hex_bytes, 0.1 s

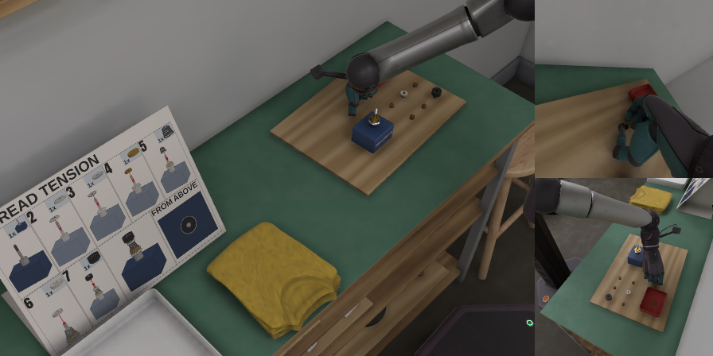R 204 1178 1234, 0 100 0, 16 0 99, 15, tips 17 26 106, 17 68 107, 6 44 74, -10 40 67, -21 39 60. Base. Camera 1186, 0 76 65, 100 0 0

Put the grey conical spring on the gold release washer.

800800800800800800EB18008218008017E0800800800800800800800800800800800800800
